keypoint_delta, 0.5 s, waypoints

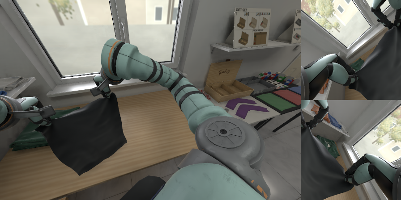R -170 239 304, -13 99 11, -76 -17 63, 0, tips 9 29 105, 16 40 105, 4 43 106. L -300 239 183, -10 98 15, 55 18 -81, 0, tips 14 -28 104, 14 -42 105, 4 -39 105. Base. Head -40 40. Camera 1532, 1 65 76, 100 -1 0

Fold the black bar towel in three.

R500500500500500500500500500t505521492i500488495m500492496 L500500500500500500500500500t501481493i502514494m500505497 B484502358 E501500
